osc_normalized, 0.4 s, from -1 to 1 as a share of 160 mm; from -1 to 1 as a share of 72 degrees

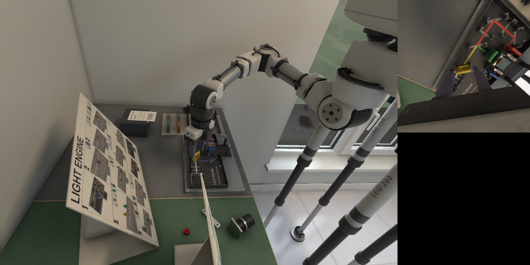R 648 -91 871, 0 0 -100, -71 -71 0, 44. Base. Camera 751 476 1389, -14 -79 -60, -99 10 10

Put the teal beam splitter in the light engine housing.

[0.219, -0.414, 0.180, 0.000, -0.001, 0.193, 0.20, 0.000, 0.000, 0.000]
